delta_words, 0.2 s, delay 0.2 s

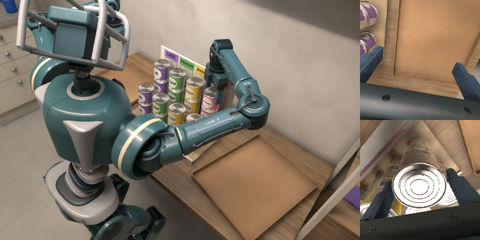R 176 662 840, -1 100 -1, 34 -1 -94, 81. L -249 626 1084, -1 100 0, -76 -1 65, 110. Base. Camera 914, 5 70 72, 100 -7 0

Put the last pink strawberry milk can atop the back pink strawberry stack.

R right 1 up 37 near 2 L right 0 B500500500
